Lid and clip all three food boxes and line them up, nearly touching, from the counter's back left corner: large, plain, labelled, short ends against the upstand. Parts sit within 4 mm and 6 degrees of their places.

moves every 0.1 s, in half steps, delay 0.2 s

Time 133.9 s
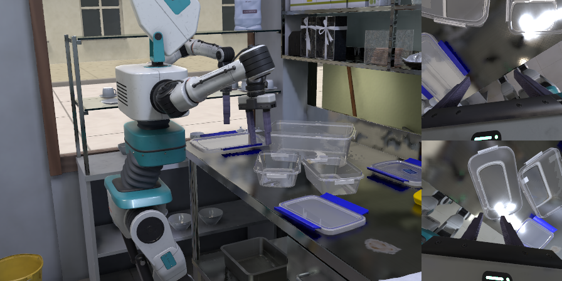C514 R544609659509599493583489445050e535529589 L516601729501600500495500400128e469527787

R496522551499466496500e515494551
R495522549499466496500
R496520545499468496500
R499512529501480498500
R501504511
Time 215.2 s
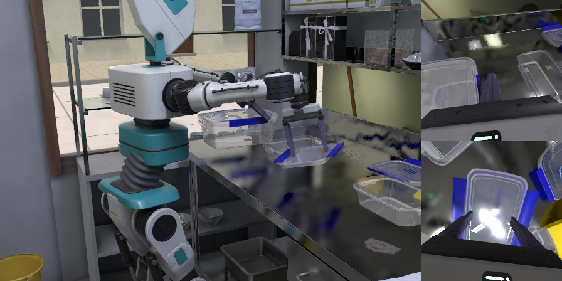C514 R589619664519598490588479457110e552548597 L566612784571570511527488404000e447551795

R497496594506528506500
R497500592506530506500e514490587
R497504592507530504500e509494587
R497506594507528504500e505500588
R497506594507528504500
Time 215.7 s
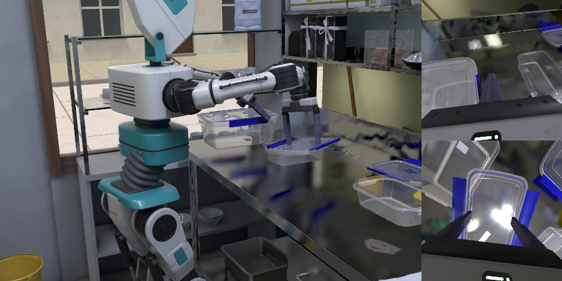C514 R588618689509599490573487433115e559544622 L566612783571570511527488404000e447551795

R499504592507528504500
R497504594509528503500
R497504592509528503500
R498506588508528502500
R500504578508524502500
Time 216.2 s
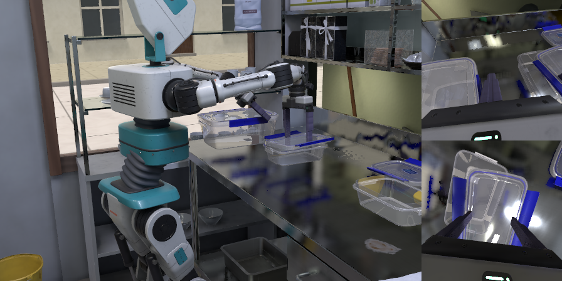C514 R587619715502600495553495415115e558546646 L566612783571570511527488404000e447551795

R499504561506518500500
R500502534504510499500
hold
hold
hold
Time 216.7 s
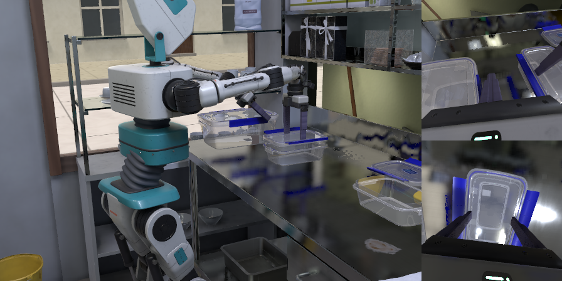C514 R587620730500600500538500407115e553550663 L566612784571570511527488404000e447551795

hold
hold
hold
hold
hold
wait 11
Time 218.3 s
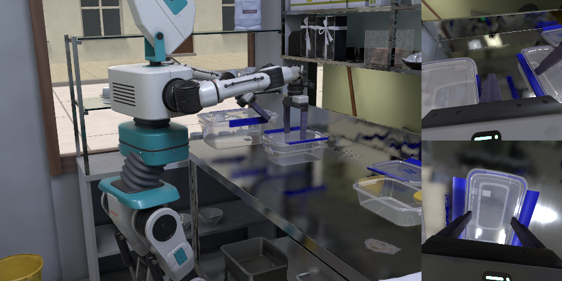C514 R587620730500600500538500407115e554550663 L566612783571570511527488404000e447551795

hold
R502510501500498500500
R502520501500496500500
R502524501e499502504
R501524503e499502504
R501522504502500501472e502510501
